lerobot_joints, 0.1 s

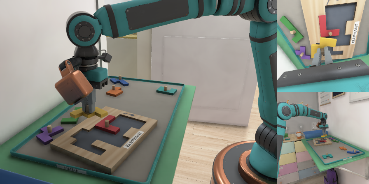R joints -22 17 84 0 77 -52, 780 296 105, 2 2 -100, -96 28 -1, 11. Camera 579 888 416, 8 -91 -40, -100 -9 0
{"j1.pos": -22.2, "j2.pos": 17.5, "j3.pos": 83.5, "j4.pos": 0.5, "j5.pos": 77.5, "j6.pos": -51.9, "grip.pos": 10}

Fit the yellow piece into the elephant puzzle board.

{"j1.pos": -23.1, "j2.pos": 18.3, "j3.pos": 85.1, "j4.pos": 0.6, "j5.pos": 75.2, "j6.pos": -59.9, "grip.pos": 0}
